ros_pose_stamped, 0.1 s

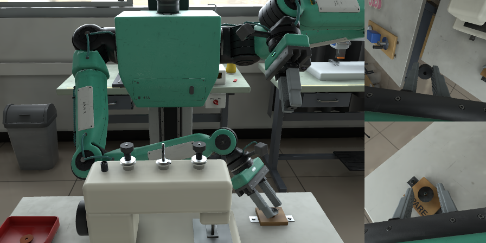R 493 262 37, 42 57 -71, 81 -59 0, 43. L 587 242 354, 67 -1 -74, -74 -13 -66, 23. Base. Camera 1195 15 576, -92 2 -39, 3 100 0
right_pose: {position: {x: 0.4934, y: 0.2624, z: 0.0370}, orientation: {x: -0.825, y: -0.417, z: -0.340, w: 0.173}}
right_gripper: {position: 0.0428}
left_pose: {position: {x: 0.5868, y: 0.2421, z: 0.3539}, orientation: {x: -0.700, y: 0.619, z: -0.272, w: 0.231}}
left_gripper: {position: 0.0233}
base: {forward: 0.0000, left: 0.0000, turn_left: 0.000}

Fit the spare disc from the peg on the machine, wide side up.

right_pose: {position: {x: 0.4932, y: 0.2622, z: 0.0369}, orientation: {x: -0.825, y: -0.417, z: -0.340, w: 0.173}}
right_gripper: {position: 0.0218}
left_gripper: {position: 0.0123}
base: {forward: -0.0001, left: 0.0001, turn_left: 0.000}
